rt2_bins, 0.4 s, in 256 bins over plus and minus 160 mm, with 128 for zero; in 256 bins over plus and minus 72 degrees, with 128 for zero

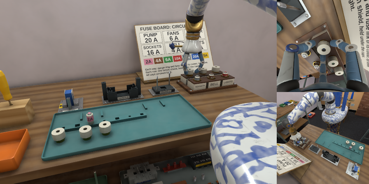R 661 -57 77, 0 1 -100, 54 -84 -1, 46, tips 0 -31 146, 27 15 147, -26 15 146. Base. Camera -110 384 371, 88 -21 -43, -24 -97 -4

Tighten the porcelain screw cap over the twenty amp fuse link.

0 128 128 129 127 127 212 172 128 128 128 128 128 128 128 128 128 128 128 128
